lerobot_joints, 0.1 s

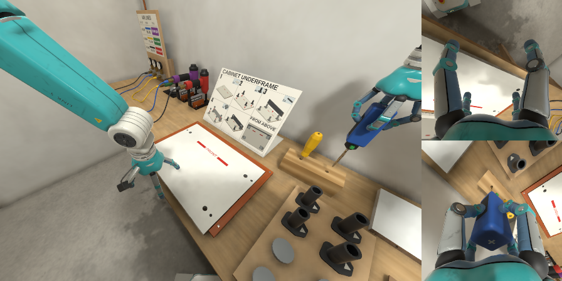R joints 41 61 -43 91 72 -89 -18, 467 -394 277, 0 0 -100, 64 77 0, 34, tips 0 -23 121, 23 0 121, 0 25 122, -24 0 122. L joints 78 26 -128 85 -110 37 -149, 418 192 89, 12 7 -99, -50 87 0, 126, tips 0 72 123, 73 0 123, 0 -73 123, -73 0 123. Torso joints 680. Base. Head 2 42. Camera 160 3 481, 74 3 -67, 3 -100 0
{"right_j1.pos": 41.4, "right_j2.pos": 61.1, "right_j3.pos": -43.0, "right_j4.pos": 91.4, "right_j5.pos": 71.9, "right_j6.pos": -89.0, "right_j7.pos": -18.4, "right_grip.pos": 27, "right_thumb_x.pos": 0.0, "right_thumb_y.pos": -23.3, "right_thumb_z.pos": 121.1, "right_index_x.pos": 23.4, "right_index_y.pos": 0.0, "right_index_z.pos": 121.0, "right_middle_x.pos": 0.0, "right_middle_y.pos": 24.5, "right_middle_z.pos": 121.8, "right_ring_x.pos": -24.4, "right_ring_y.pos": 0.0, "right_ring_z.pos": 121.7, "left_j1.pos": 78.2, "left_j2.pos": 26.1, "left_j3.pos": -127.5, "left_j4.pos": 85.1, "left_j5.pos": -109.9, "left_j6.pos": 37.1, "left_j7.pos": -148.7, "left_grip.pos": 100, "left_thumb_x.pos": 0.0, "left_thumb_y.pos": 72.4, "left_thumb_z.pos": 123.4, "left_index_x.pos": 72.5, "left_index_y.pos": 0.0, "left_index_z.pos": 123.2, "left_middle_x.pos": 0.0, "left_middle_y.pos": -73.0, "left_middle_z.pos": 123.2, "left_ring_x.pos": -72.9, "left_ring_y.pos": 0.0, "left_ring_z.pos": 123.2, "t1.pos": 679.6, "forward.pos": 0.0, "left.pos": 0.0, "turn_left.pos": 0.0, "pan.pos": 2.0, "tilt.pos": 42.0}

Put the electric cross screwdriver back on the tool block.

{"right_j1.pos": 41.1, "right_j2.pos": 61.2, "right_j3.pos": -43.0, "right_j4.pos": 91.7, "right_j5.pos": 71.7, "right_j6.pos": -88.7, "right_j7.pos": -18.1, "right_grip.pos": 16, "right_thumb_x.pos": 0.0, "right_thumb_y.pos": 14.8, "right_thumb_z.pos": 92.0, "right_index_x.pos": -23.6, "right_index_y.pos": 0.0, "right_index_z.pos": 71.0, "right_middle_x.pos": 1.0, "right_middle_y.pos": -24.5, "right_middle_z.pos": 72.8, "right_ring_x.pos": 23.6, "right_ring_y.pos": 0.0, "right_ring_z.pos": 75.7, "left_j1.pos": 78.2, "left_j2.pos": 26.1, "left_j3.pos": -127.5, "left_j4.pos": 85.1, "left_j5.pos": -110.0, "left_j6.pos": 37.1, "left_j7.pos": -148.6, "left_grip.pos": 100, "left_thumb_x.pos": 0.0, "left_thumb_y.pos": 71.8, "left_thumb_z.pos": 123.3, "left_index_x.pos": 72.6, "left_index_y.pos": 0.0, "left_index_z.pos": 123.1, "left_middle_x.pos": 0.0, "left_middle_y.pos": -72.6, "left_middle_z.pos": 123.2, "left_ring_x.pos": -73.3, "left_ring_y.pos": 0.0, "left_ring_z.pos": 123.1, "t1.pos": 679.7, "forward.pos": -0.1, "left.pos": 0.0, "turn_left.pos": 0.0, "pan.pos": 1.9, "tilt.pos": 42.0}
